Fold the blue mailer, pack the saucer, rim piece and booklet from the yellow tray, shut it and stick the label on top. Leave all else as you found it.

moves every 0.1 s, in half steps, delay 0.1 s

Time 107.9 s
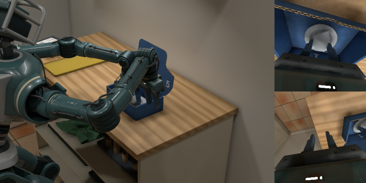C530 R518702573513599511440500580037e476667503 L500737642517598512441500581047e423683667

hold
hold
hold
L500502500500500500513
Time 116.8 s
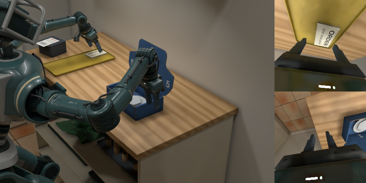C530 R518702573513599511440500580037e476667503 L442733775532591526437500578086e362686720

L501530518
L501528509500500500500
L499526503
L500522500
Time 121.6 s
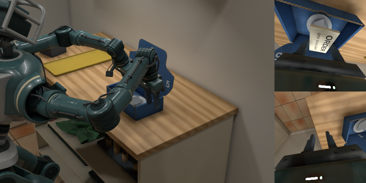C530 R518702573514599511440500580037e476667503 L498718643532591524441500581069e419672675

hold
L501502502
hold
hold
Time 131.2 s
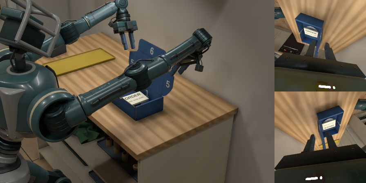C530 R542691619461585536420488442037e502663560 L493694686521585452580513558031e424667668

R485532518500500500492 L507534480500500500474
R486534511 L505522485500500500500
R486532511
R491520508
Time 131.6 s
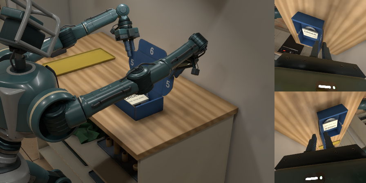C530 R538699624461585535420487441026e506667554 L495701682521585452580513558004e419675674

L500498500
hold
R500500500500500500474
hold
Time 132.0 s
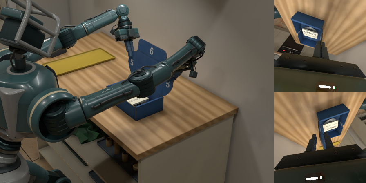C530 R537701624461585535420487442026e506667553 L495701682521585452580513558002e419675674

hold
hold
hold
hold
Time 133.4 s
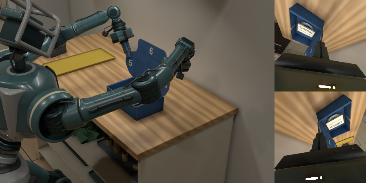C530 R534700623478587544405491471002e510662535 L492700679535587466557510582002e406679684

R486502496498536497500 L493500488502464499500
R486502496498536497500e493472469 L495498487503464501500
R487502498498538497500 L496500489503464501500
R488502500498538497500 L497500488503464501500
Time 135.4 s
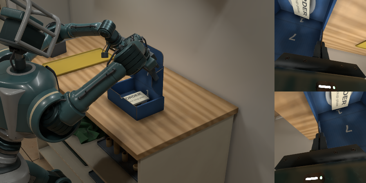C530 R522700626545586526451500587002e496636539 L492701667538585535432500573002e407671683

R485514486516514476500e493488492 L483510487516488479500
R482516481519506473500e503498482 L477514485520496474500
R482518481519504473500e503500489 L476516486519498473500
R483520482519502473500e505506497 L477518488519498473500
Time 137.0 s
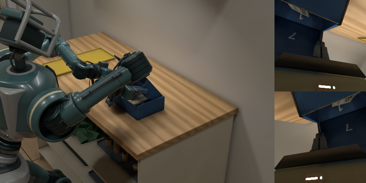C530 R511712618580530552447493585002e503649543 L481713659574531560435507576002e399684687

R493526488514496473500e522570526 L485526495523506480510
R497518490510498482500e513546518 L490518494515504486507
R498506497e503518510 L494506494507504496510
Re501504502 L497500495504504502500
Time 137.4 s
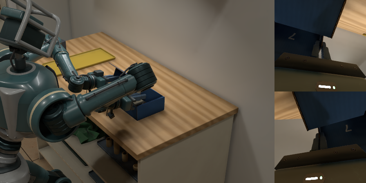C530 R510716616582516555445495583002e506658547 L479716658578516561438505578009e399688687

L494498494504504502512
L474496480
L455492471501502502500
L454490490510510506500
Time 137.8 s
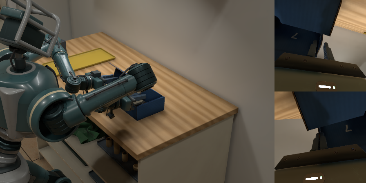C530 R510716616582516555445495583002e506658547 L475715655579516559440503580024e399688687

L466492520521522511500e423466527
L480494533530534515500e395452527
L491494528534540517503e385452522
L499496526536542518500e378472514
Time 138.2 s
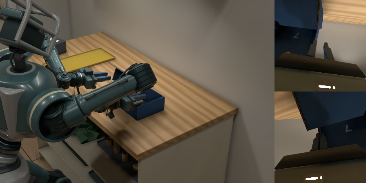C530 R510716616582516555445495583002e506658546 L469714659589514543460481589026e379680693

L502496527536544518505e378486502
L505498527537544520500e386496496
L508496525537544520504e408496490
L512498523537544520500e431490490
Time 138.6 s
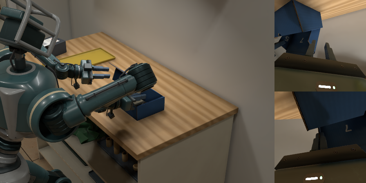C530 R510716616582516555445495583002e506658546 L469713664596518522488456589035e361678693

L513498522537546520505e454486490
L517500520537546520500e480470493
L520500518536544518505e509446495
L525500511536544518500
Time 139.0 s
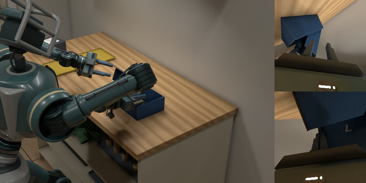C530 R510716616582516555445495583002e506658546 L472713669596529496522434572044e351675691

L528500504537542520500
L530502492534538517500
L527502482527530514500
L516504484514518508500
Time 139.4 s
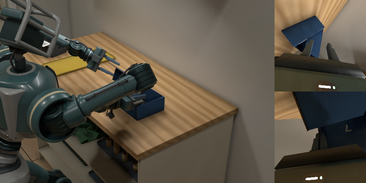C530 R510716616582516555445495583002e506658546 L479713668587545477550424541045e363657689

hold
L500502500500500500500
L500500500
L502500499
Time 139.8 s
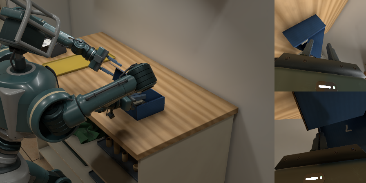C530 R510716616582516555445495583002e506658546 L479713668585546476552424538045e365655688

L511500491502500499500
L519502484
L522502478502500499500
L522500478501500497491
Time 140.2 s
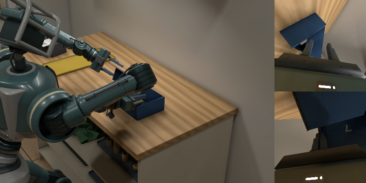C530 R510716616582516555445495583002e506658546 L482713665586546476552423537045e367655688

L519500477
L517500478500500500481
L516498479
L515496482500500500487
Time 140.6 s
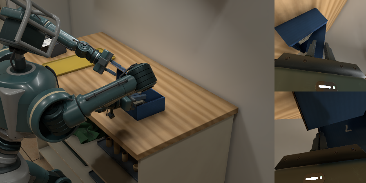C530 R510716616582516554446495584002e506658546 L486713661586546477551423537026e372655688

L512496486
L509498488500502500491
L507498491
L504500495500500500494
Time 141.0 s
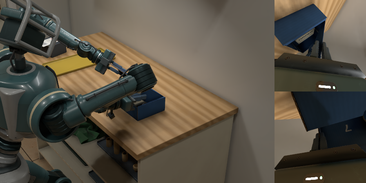C530 R510716616582516554446494584002e506658546 L488712659586545477551422537011e375653687

L502500496500500500494
hold
hold
R498500504497498499510
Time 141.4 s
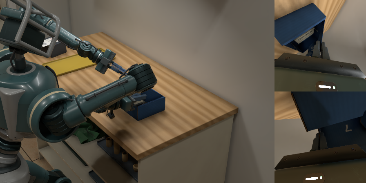C530 R510716616582515555446494584002e506658546 L488712659586546477551422537005e376653687

R498500504497498499507e504502495 L502502496499500498490
R501498502497496499510e506508487
R503500501496496498500e508510486
R498498497496496498515e506510487
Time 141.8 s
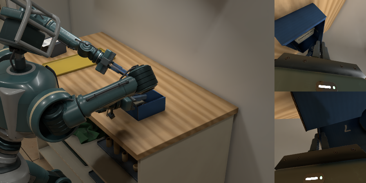C530 R510716616581516556444496583013e507659545 L489712659586546477551422537005e376653687

R475494482e502506496 L500500500497500499500
R461490465498498504500e501496490
R486488453488494523500e506468420
R524484446479488543495 L500502500499500498500
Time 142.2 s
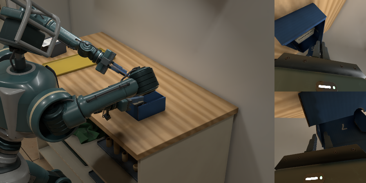C530 R506714610579523557442497581024e508658538 L489712659586546476551423537005e376653687

R535472456476486554500e493462304 L499502498502500496500
R528460472476484554490e474474334 L498504497503500494500
R515450494477484551500e468472391 L497506499502500492500
R502446511478484550500e476478447 L497506499502500492500
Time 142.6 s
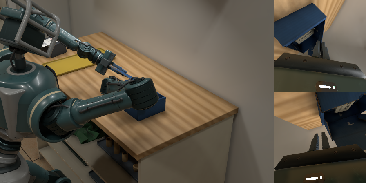C530 R512708603560555558437488577012e506652509 L488712658587544478550420535005e376654687

R489446525478486550496e494494490 L497506499503500494500
R473450537474484555500e508502530 L496506498505500492500
R456456547474482557495e512494563 L497506499503500494500
R440462559476482554500 L497504499500500496500
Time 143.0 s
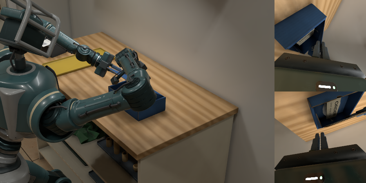C530 R507695611523583551435474572000e504649509 L488714658589540479545417532005e374659689

R432470566481486542500
R429480572488492523500 L500502500499500498500
R429490577e483474589
R434500574e478474580
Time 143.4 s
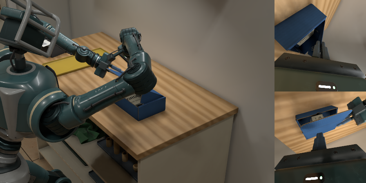C530 R493690626502590543436468570000e503645528 L487714658589540479544416531005e374660690

R443508564e479482571
R456514552e484492556
R470516536e488498539
R486510520e495500519
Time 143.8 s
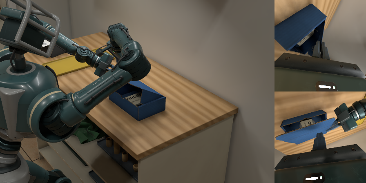C530 R483692637502590543436468570000e500642539 L487714658589540479544416531005e374660690

hold
hold
hold
R494518490
R488536479500498500500
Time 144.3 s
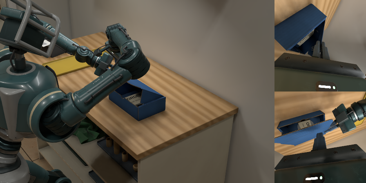C530 R482693638502590544436467570000e500642541 L487714658589540479544416531005e374660690

R486542476
R485536483
R487536487
R489538490e503504501
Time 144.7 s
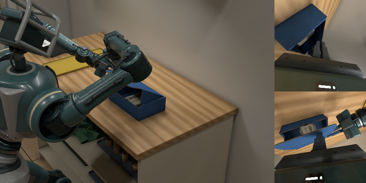C530 R480699634502590544436467569000e501644539 L487714658589540479545416531005e374660690

R493540492e502506503
R498542497e504510507
R505542501e506514510
R510540506e507516512
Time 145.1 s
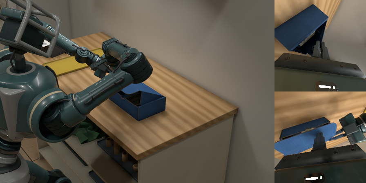C530 R478706634502589545436467569000e502645539 L487715657589540479545416530005e374661690

R517538509e506518515
R522536513e506520515
R526530517e506520518
R527526519e505518516
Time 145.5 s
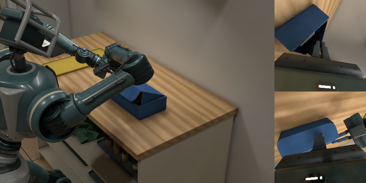C530 R481712636502589545436467569000e503648541 L488715658590540480544416531006e374661690

R519524512498500501500e504514511 L496500493500502493500
R506520503 L492510491509502488500
R499518498 L489516490511504484500
R497520499 L491516489513504483500
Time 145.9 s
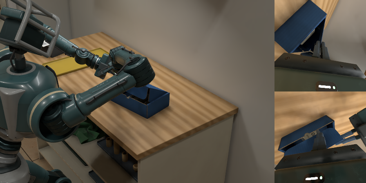C530 R484717637501590543436467569000e504651543 L488715658592536482540413530004e373664691

R497520499 L492518491513502483500
R497518499 L493516492512502486500
R500512500 L494512494507502491500
hold
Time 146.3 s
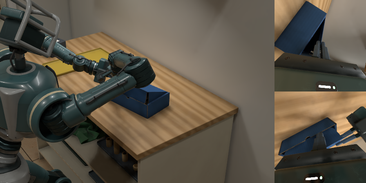C530 R483721637501590544436467569000e504652544 L486718657596525485528406521004e370677693

hold
hold
R494490494
R486480485
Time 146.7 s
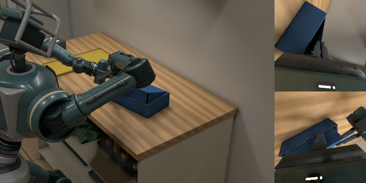C530 R483721637501590543436467569000e505652544 L486718657596524485527406520004e369677693

R485460483
R494448490
R515452505497492499500e495486491
R537466520495484496500
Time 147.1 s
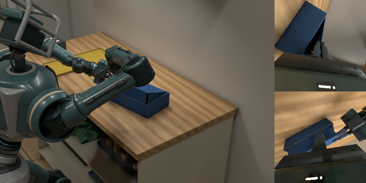C530 R482712634501590543434468568000e504648540 L486718657596524484527406520004e369677693

R550472529494478494500
R551476530494480494500
R546490531495484496500
R540504532496490498500
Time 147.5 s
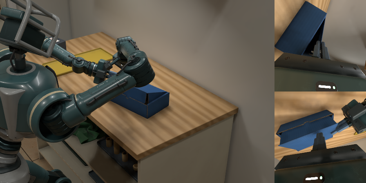C530 R491707639499592540425473560000e504651543 L486718657596524484527406520004e369677693

R532518530499494498500
R524528525
R512532512
R500530500e503506501 L499504498501502502510
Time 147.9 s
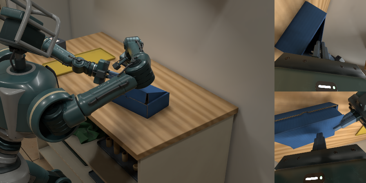C530 R497711645498592539423474558000e504655548 L486718657596524484527406520004e369677693

R497518495e501498497 L497504499501502502506
L497502499500502500514
R498506497 L498498501
L496496505500500500508
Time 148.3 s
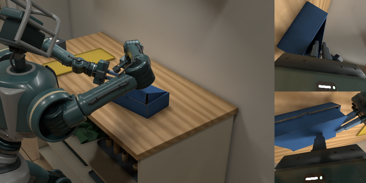C530 R497714645498592540423474558000e504656548 L486718657595525483528406520017e369678693

L485496509
R499504498 L473494518
L465494523
R499506498 L460494526500500500504
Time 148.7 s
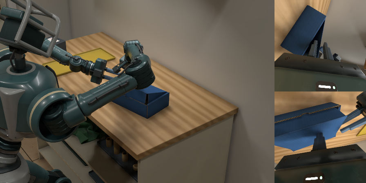C530 R496714645499592540423474558000e505656548 L482717660595525483528406520020e365678693

R498516497 L456496531
R496528493 L454494536500498500500
R496532493 L459482552504482500500
R497532495 L462470569509464499500e456466484
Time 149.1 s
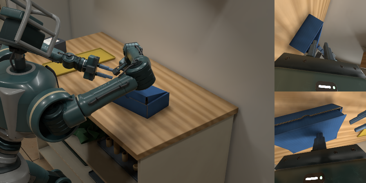C530 R496717644499592539423474558000e505657548 L472716667596525485528406520024e352679692

R498528497 L452468584513450502500e445484482
R499524498 L434476597514440504500e433520477
R499518498 L423482606514434504500e438538478
R500514500 L420484612515432502500
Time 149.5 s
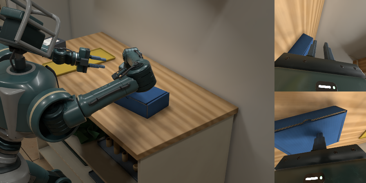C530 R495723643499592539423474558000e506659548 L459709688592525530519404521024e336680687

R500510500 L418486613515430502500
L416488610517430501500
R500496500 L410488602515436502500
R500480500 L399488592514446501500
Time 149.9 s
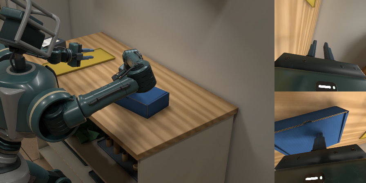C530 R495723643499592539423474558000e506660548 L443707708570522568513402518024e333682685

R511464496498500501500 L387490576509464499500
R531452489497500502500 L379492562504488500500
R553454480495500503500 L376494553503504501500
R571460474495502503500e504494479 L373496552502510499500
